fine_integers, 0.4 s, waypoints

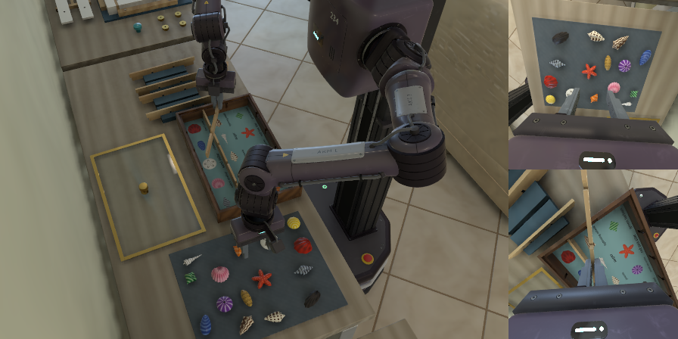R 378 -177 108, 0 -1 -100, -88 47 -1, 5. L 463 360 163, 0 0 -100, 100 0 0, 50. Base. Camera 687 898 1198, -23 -57 -79, -93 37 0
37828,-17683,10767,16093,-26952,125,470,46308,36002,16331,-22166,-22246,-23,5029,0,0,0

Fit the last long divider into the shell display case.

33397,-4577,9760,22002,-22430,-6,0,46287,36089,16322,-22175,-22251,-13,5029,-2,8,-3
